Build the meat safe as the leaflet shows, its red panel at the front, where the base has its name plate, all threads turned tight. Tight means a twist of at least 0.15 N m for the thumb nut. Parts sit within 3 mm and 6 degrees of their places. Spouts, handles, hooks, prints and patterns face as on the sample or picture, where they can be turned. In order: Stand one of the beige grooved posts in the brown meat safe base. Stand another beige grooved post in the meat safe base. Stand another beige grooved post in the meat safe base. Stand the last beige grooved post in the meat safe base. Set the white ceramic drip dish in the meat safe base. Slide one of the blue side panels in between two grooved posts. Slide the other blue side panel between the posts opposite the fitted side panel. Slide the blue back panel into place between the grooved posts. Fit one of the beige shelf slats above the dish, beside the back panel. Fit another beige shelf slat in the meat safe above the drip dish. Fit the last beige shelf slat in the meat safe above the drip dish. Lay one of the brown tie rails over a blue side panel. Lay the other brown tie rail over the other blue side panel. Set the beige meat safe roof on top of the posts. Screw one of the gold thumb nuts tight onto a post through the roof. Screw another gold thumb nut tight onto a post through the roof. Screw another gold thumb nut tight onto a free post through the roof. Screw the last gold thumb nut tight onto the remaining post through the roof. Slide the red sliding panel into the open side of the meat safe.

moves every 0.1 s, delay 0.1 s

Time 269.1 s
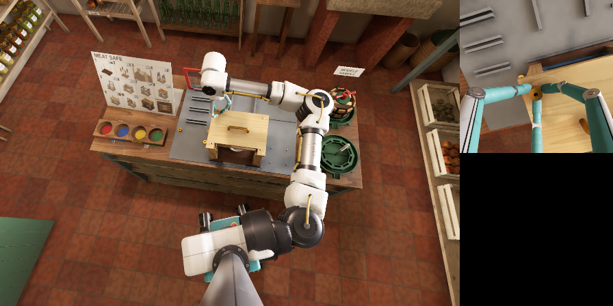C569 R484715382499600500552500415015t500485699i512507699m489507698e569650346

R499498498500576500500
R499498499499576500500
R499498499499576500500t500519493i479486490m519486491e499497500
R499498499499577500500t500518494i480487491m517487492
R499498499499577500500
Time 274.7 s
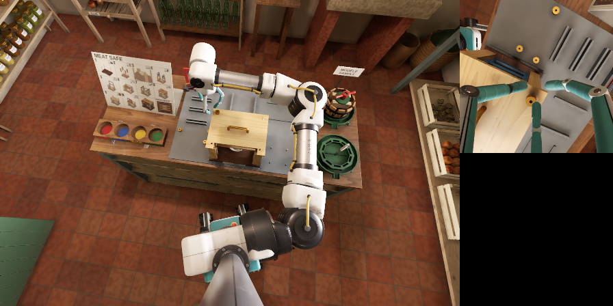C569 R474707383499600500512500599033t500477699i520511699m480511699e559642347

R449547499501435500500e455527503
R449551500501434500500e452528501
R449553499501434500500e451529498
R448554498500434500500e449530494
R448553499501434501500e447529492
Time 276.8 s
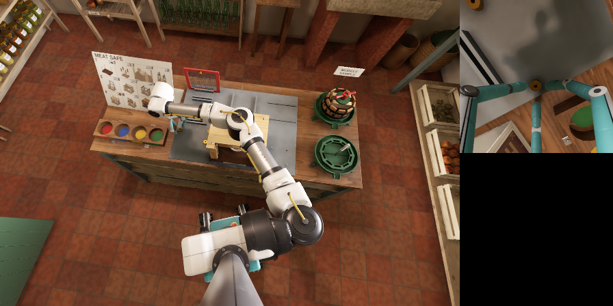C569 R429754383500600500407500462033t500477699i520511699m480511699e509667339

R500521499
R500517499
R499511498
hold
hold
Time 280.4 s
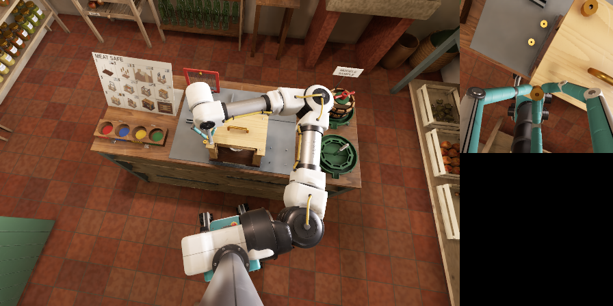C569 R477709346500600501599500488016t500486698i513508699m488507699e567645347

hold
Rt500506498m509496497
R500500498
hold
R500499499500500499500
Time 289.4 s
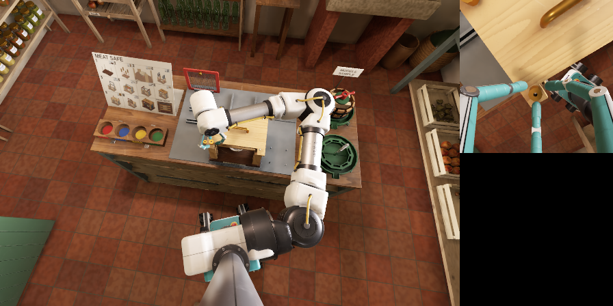C569 R479715344500600500544500410032t500477699i519511699m480511699e570649346

R499499500500423500500
R499499499500423501500e504504499
R499499499499427501500
R500499499500446500500
R500499499500469500500
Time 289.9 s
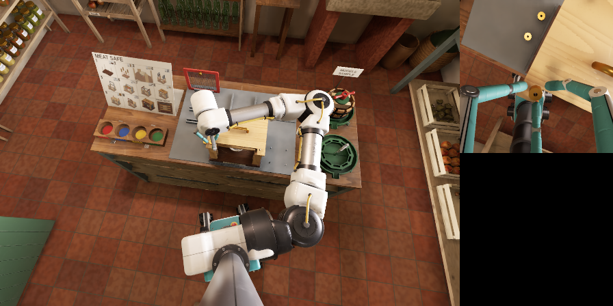C569 R479716344500600499600500490032t500477699i519511699m480511699e570651346

hold
hold
hold
hold
R498498499t500501500i499499500m502499500
R498498499500501500500t500504500i497498500m504498500
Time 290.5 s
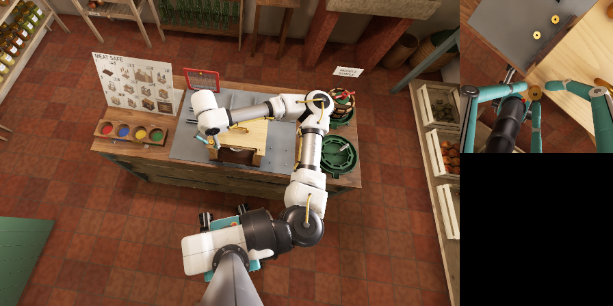C569 R479716344500600500600500508032t500477699i519511699m480511699e570652346

R498498499500502500500
R499499498500504500500t500504500i497498500m504498500
R499499498500511500500t500504500i497498500m504498500
R499499498500520500500i497498500
R499499499500537500500t500501500i499500500
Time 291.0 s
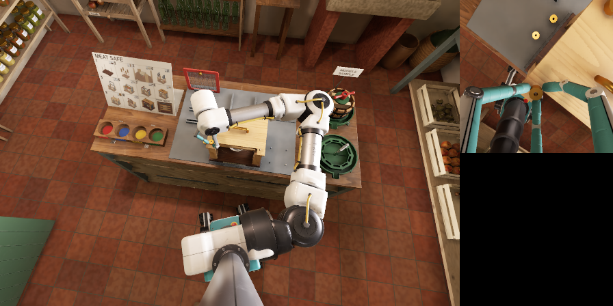C569 R479715344500600499600500501020t500483699i515508699m486508699e570651346

R499499499500554499500t500505498i493496497m508495497
R499499498500566499500t500511496i485492494m515490494e502497500
R499499498501571499500i488493496m513491495
R499499499501573499500i489494496m511492495
R499499499501574499500t500509497m511491495
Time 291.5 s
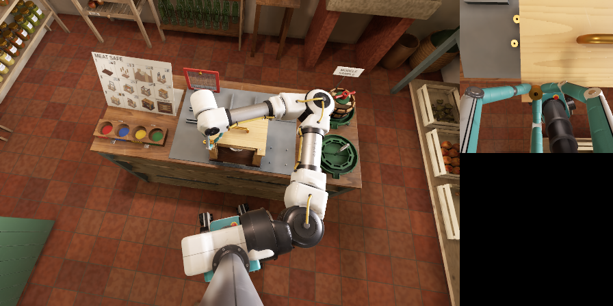C569 R479715343500600500573500432016t500484698i512507698m489508699e570650346

R499499499500575500500e501495499
R499499499500575500500t500510497i488493496m512490495
R499499499500575500500t500509497i489494496m511491495
R499499499500575499500t500510497i488493496m513490495
R499499499500575499500t500512496i486492494m515489493e502493499
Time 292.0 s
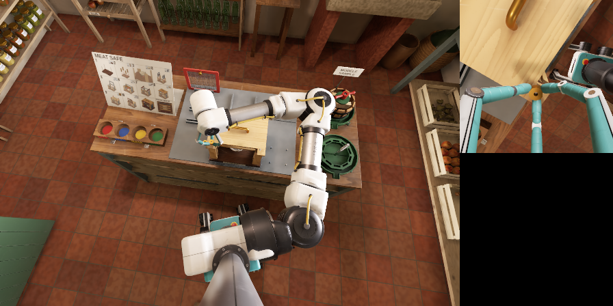C569 R479715344500600500481500402016t500484698i512507698m488507699e570648346

R499499499500575499500t500510497i489493495m513490494
R499499499501575499500t500511496i487492494m515489493
R500499499501575499500t500513496i485490494m516488493
R500499499500575500500t500512496i487492495m514489493
R500499499500574500500t500513496i485491494m516488493e503496499
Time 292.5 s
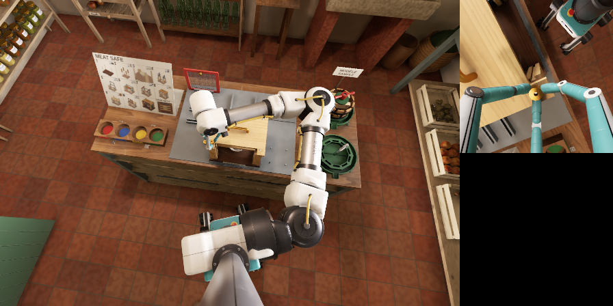C569 R478716344501600500411500455016t500485698i512507698m488507699e569647346

R500499499500574500500t500514495i484490493m517487492
R500499499500575499500
R500499499500575500500e502493498
R500499498500575500500
R500499498500575500500
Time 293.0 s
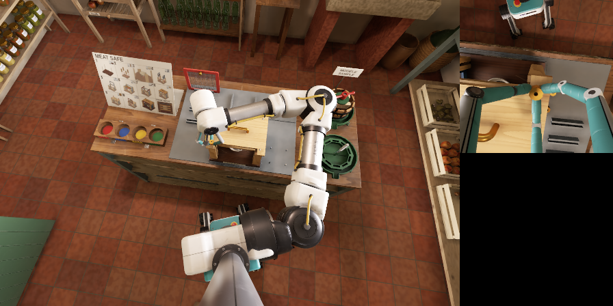C569 R479717344500600499420501560016t500485698i512507698m489507699e570646346

R500499498500575499500t500508498i490493496m511491495e502494500
R499499498500575499500t500509498i489492496m512490495
R499499498500574499500t500511497i486491495m514489494
R499499498501574500500t500510497i488493496m512490495
R499499498501575500500t500511496i486492494m514489493e503492498
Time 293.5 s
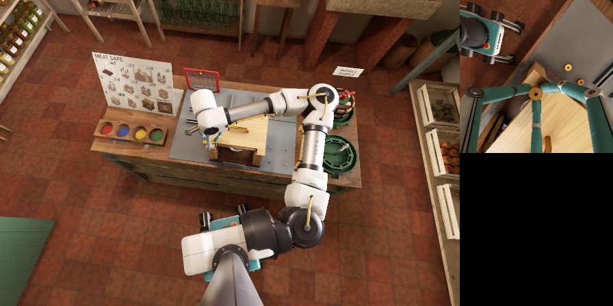C569 R479716344500600499509501600016t500485699i512507698m488507699e570642346

R499499498501575500500t500513495i484490493m516488492
R499499498500571500500t500511496i486491494m514489493
R499499499500552500500t500509497i490493496m511491495
R499499499500531500500i489492496m512490495
Ri489493496m511491495
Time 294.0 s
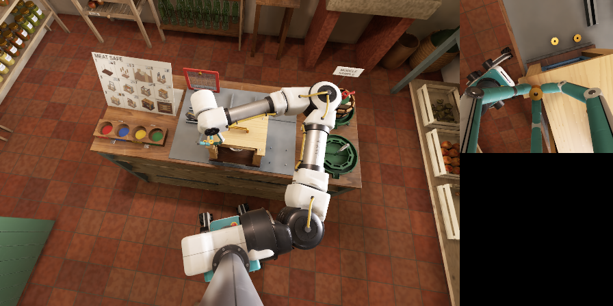C569 R479715344500600499583500555016t500485698i512507698m488507698e570639345

hold
hold
hold
R499499499500497500500t500507498i492495497m508493496
R499499499500492500500t500502499i497498499m503498499
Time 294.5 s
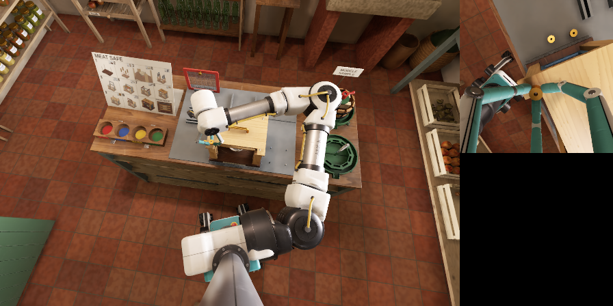C569 R479715344500600500587500549016t500485698i512507698m488507699e570639345

R499499499500473500500t500499500i501500500m499500500
R499499499500452500500t500499500i501500500m499500500
R498499499500436500500t500498500i502500500m499501500e501506501
R498499499500428500500t500498500i502501500m499502500
R498499499500425500500t500497500i503501500m497502500
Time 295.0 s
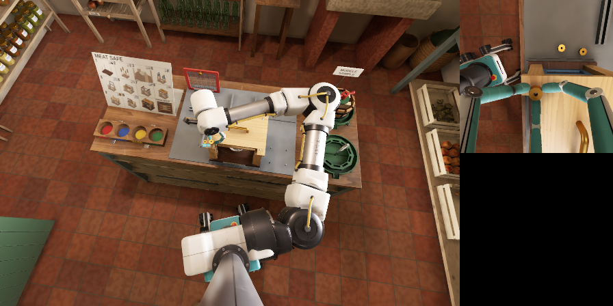C569 R479715344500600499560501580020t500482698i514508698m486507699e570641345

R499499499500424500500i503502500m496502500e501505500
R499499499500423500500i503502500
R499499499500423500500t500499501i502501501m497502501
R499500498500423500500t500498501i502501501
R499499498500424500500
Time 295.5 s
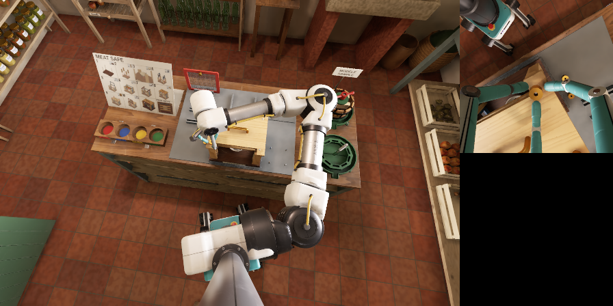C569 R478717345500600499453501588030t500479699i519511699m481511699e569644346

R498499498500424500500
R499499498500424500500
R499499498499423500500e503503500
R499499498499423500500
R499499498500423500500m499500500
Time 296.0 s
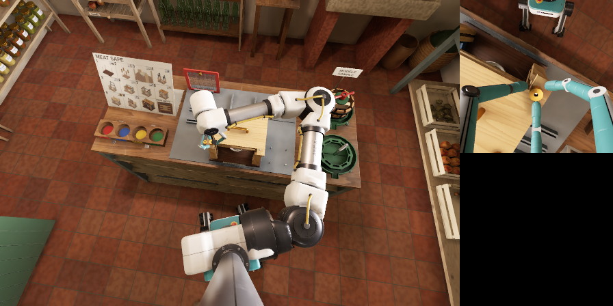C569 R478717344500600499400500505032t500478699i519511699m481511700e569647346

R499498498500423500500
R499499498500423500500
R500499498500424500500
R500499498500424500500e502506500
R500499498500424501500
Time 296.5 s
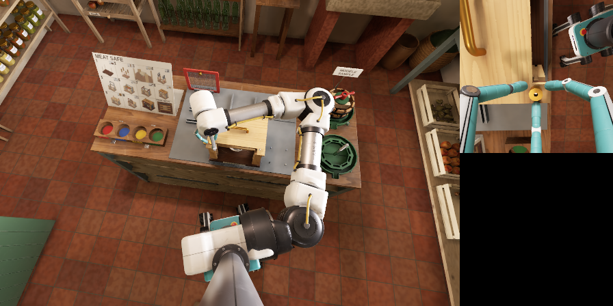C569 R478716344501600500445500416032t500478699i519511699m480511700e569648346

R500499499500423501500e504503499
R500499499500423500500
R500499499500423500500
R500499499500423500500
R499499499500424500500
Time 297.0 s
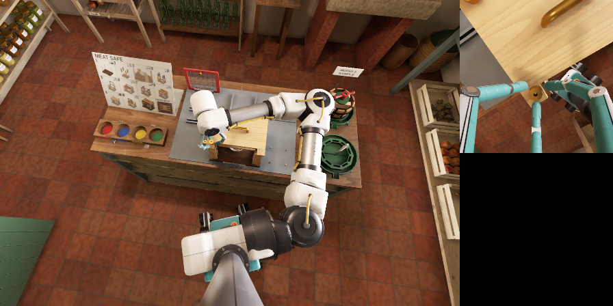C569 R479716344500600500545500411032t500478699i519511699m480511700e570649346

R500499499500424500500e504503499
R499499499500424500500
R499499499500427501500
R499500499500446500500
hold
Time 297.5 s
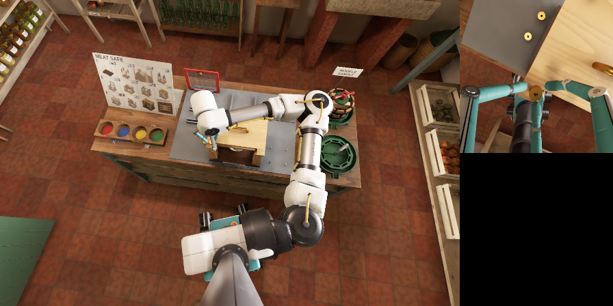C569 R479716344500600500598500482032t500478699i519511699m480511700e570652347

R499499499500486500500
hold
hold
hold
hold
R500499499500501500500t500502500i498499500m503498500
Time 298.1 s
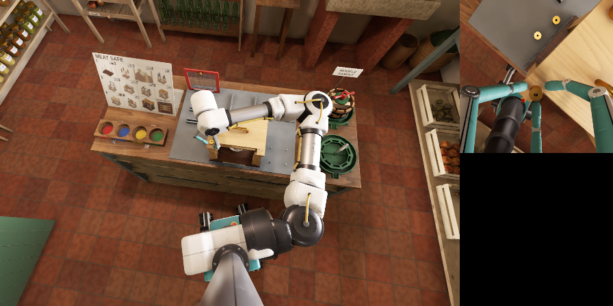C569 R479716344500600500600500510032t500478699i519511699m480511700e570653346

R500499499500502500500t500504500i496498500m505497500
Rt500504500
R499499498500504500500t500504500i496498500m505498500
R499499498500511500500t500501500i499500500m501500500
R499499498500520500500t500505499i494496498m507496498
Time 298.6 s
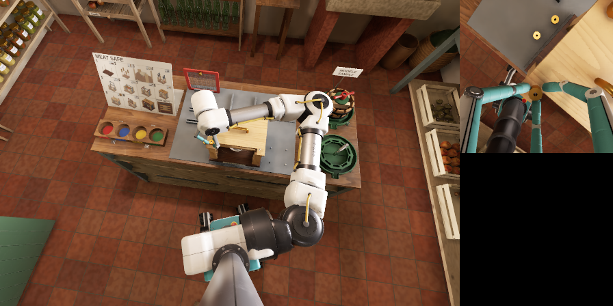C569 R479716344500600499600500506021t500482699i514508699m486508700e570653346

R499499498500538500500t500510497i488493495m513492495
R499499499500554499500t500516494i480488492m520488491e502495500
R499499499500566499500t500516494
R499498499500571499500m517488492
R499498499501574499500m517487492
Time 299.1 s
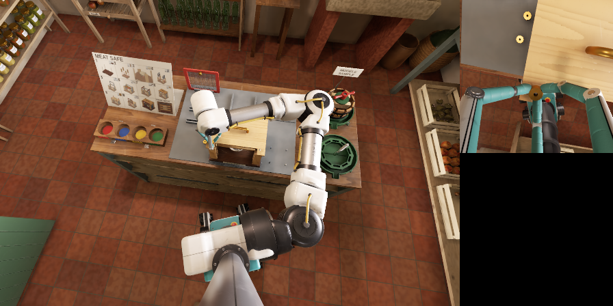C569 R479716344500600499586500448015t500485698i512507698m490508699e570651346

R499498499501575499500
R499498499501575499500e502496500
R499498499500575500500
R499498499500575500500
R499498499500575500500e501495499
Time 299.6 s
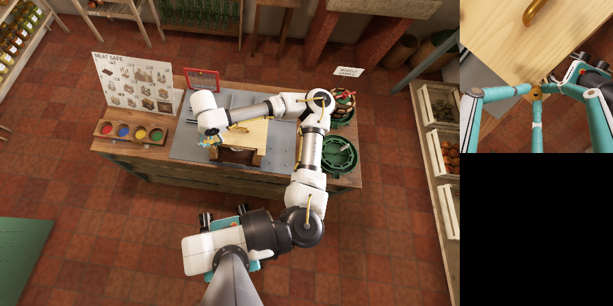C569 R479715343500600500502500400015t500485698i512507698m489508699e570649346

R499499499500575499500
R499499499500575499500
R500499499500575499500m517486492e502493499
R500498499500575500500
R500498499500575500500
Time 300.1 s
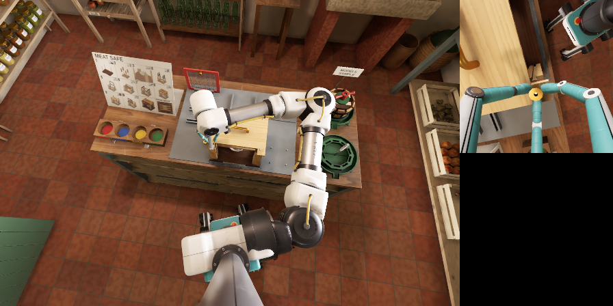C569 R479716344500600499416500446015t500485698i512507698m489507699e570648346

R500499499500575500500
R500499499500575499500
R500498499500575499500e502492499
R500498499500575499500t500514495i481489492m516485492
R500498499500575500500
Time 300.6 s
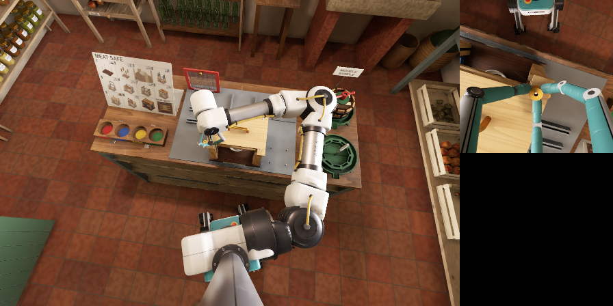C569 R479716344500600499410500543015t500485698i512507699m489507699e570646346

R500499498500575500500
R500499498500575500500
R500499498500575499500e501493499
R500498498500575499500
R500498498500575499500
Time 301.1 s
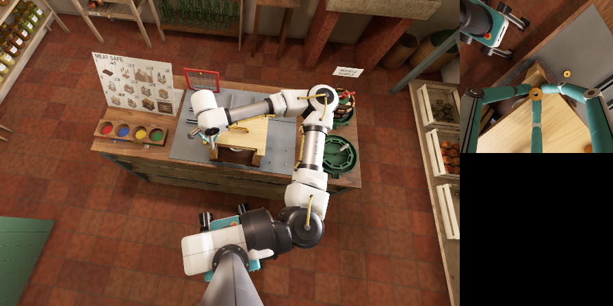C569 R479716344500600499489501599015t500485698i512507698m489507699e570644346

R500499498500575500500
R500499498500575500500e503493498
R500499498500571500500
R499498498500552499500
R499498498500530499500
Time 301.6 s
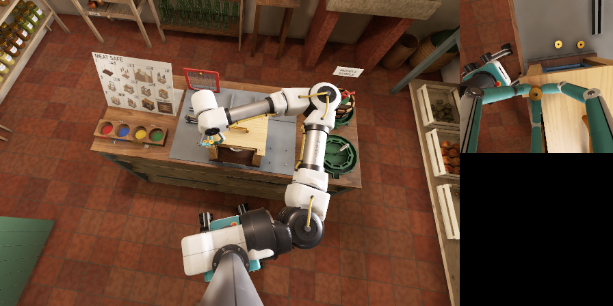C569 R479716344500600499577501563015t500485698i511507698m489507699e571640345

hold
hold
hold
hold
R499499499501498500500t500511496i486492494m512489494
R499499499500492500500t500504499i495497498m504496498
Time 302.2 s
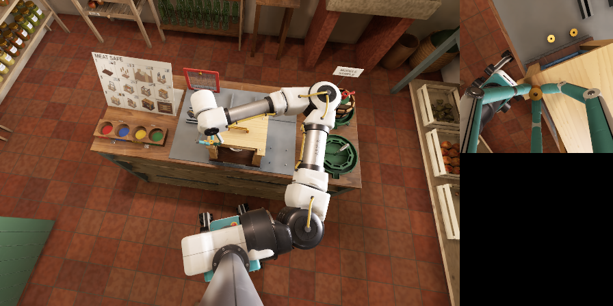C569 R479716344500600499587500549015t500485698i511507698m489507699e570639345

R499499499500473500500t500499500i501500500m500501500
R499499499500452500500t500499500i501501500m499501500
R499499499500436501500t500498500i502500500m499501500
R499499499500428501500t500498500i502500500m499501500e504508500
R499499499500425501500t500496500i505502500m495503500
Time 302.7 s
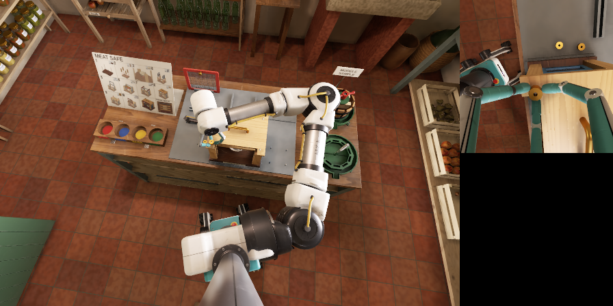C569 R479716344500600500561500580020t500482699i513509699m487508699e570641345

R498499499500424500500i505503500m495503500
R498499498500424500500m495503500e501505500
R498499498500424500500t500499501i502501501
R499499498500424500500
R499500498500423500500
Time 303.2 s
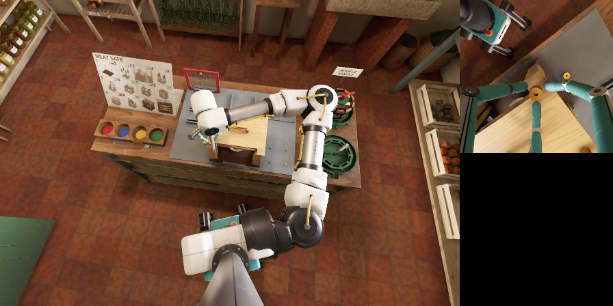C569 R478717345500600499464501593032t500478699i519511699m481511699e570645346

R499499499500423500500
R499499499500423500500
R499499498500423500500
R499499498500424500500e502504501
R499499498500424501500
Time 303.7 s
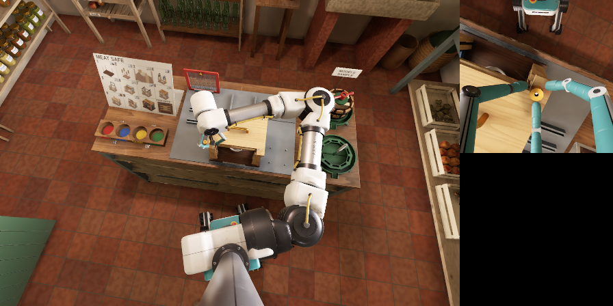C569 R478718345500600499401500516033t500477700i519512700m480512699e569649347

R499499498500424501500
R499498498500423500500
R500498498500423500500e501504500
R500499498500423500500
R500499499500423500500
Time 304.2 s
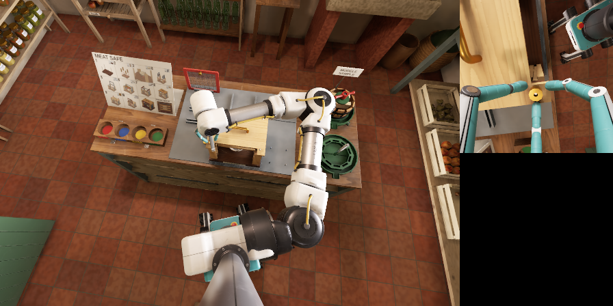C569 R478716344500600499436500423033t500477700i519512700m480512699e570648346

R500499499500423500500e504503499
R500499498500424500500
R499499498500424501500
R499500499500424501500
R500499500500423501500
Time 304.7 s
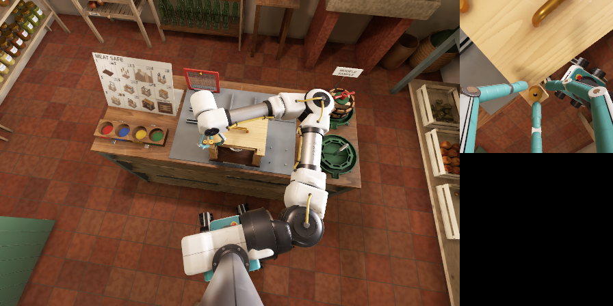C569 R479717344500600499534499406033t500477700i519512700m480512699e570650347

R500499500500423500500e502505500
R500499499501423500500
R499499499500427500500
R499499499500447500500
R499499499500469500500
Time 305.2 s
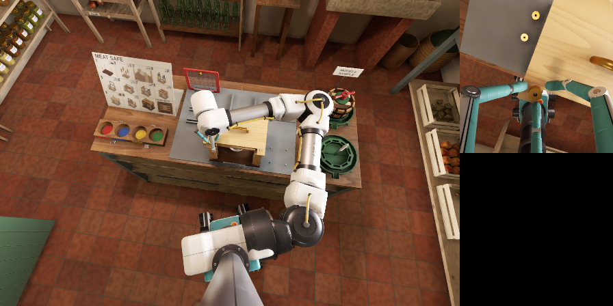C569 R479716344500600500598500481033t500477700i519512700m480512699e570652346

hold
hold
hold
hold
Rt500503500i497498500m502499501
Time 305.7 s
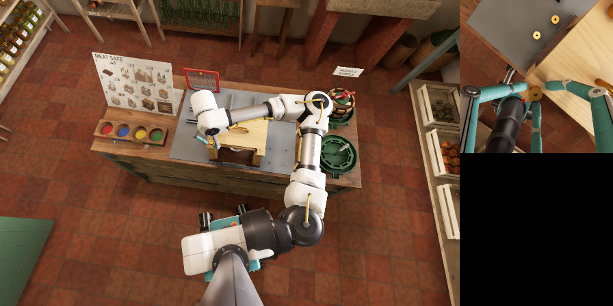C569 R479716344500600500600500508033t500477700i519512700m480512699e570652346

R499498498500501500500t500506500i495497500m503498501
R499498498500502500500m504498500
R499498498500504500500t500505500i496497500m505497500
R499499499500511500500t500503499i497498499m504498499e504496499
R499499499500520500500t500508497i491495496m509495496
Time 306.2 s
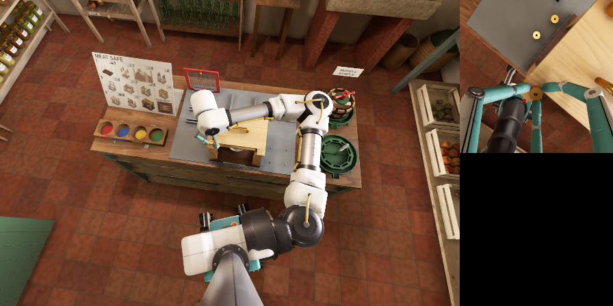C569 R479716344500600499600500506021t500483700i514508700m485509700e570652346

R500499498500538500500t500511495i486492494m512493494
R500499498500554500500t500509497i489494496m509494497
R499499498501566500500t500510497i487493495m509493496
R499498498500571499500i487494495e501497500
R499499498500573499500
